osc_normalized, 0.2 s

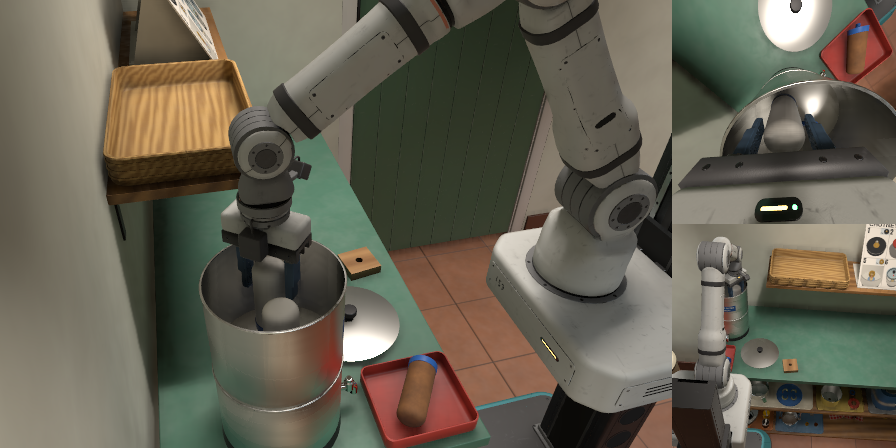R 587 -3 263, 0 0 -100, -78 62 0, 58. Camera 664 576 797, -23 -77 -59, -96 27 2

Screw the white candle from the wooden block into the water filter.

[0.002, 0.001, -0.001, 0.001, 0.000, 0.624, -0.06]
